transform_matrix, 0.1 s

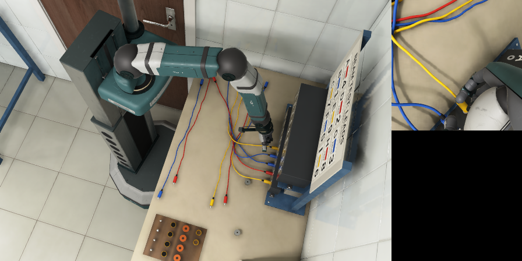R 588 120 893, 45 -49 -74, -3 82 -57, 14, tips 18 27 107, 18 67 108, 7 44 68. Base. Camera 575 -499 2420, -18 33 -93, 88 47 -1
matrix: -0.892 -0.030 0.451 0.588 -0.278 0.823 -0.495 0.120 -0.356 -0.567 -0.743 0.893; gripper: 0.014; thumb: 0.018 0.027 0.107; index: 0.018 0.067 0.108; middle: 0.007 0.044 0.068
base: 0.000 0.000 0.000

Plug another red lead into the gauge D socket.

matrix: -0.901 0.185 0.392 0.573 -0.056 0.847 -0.528 0.072 -0.430 -0.498 -0.753 0.909; gripper: 0.013; thumb: 0.018 0.027 0.106; middle: 0.006 0.044 0.074
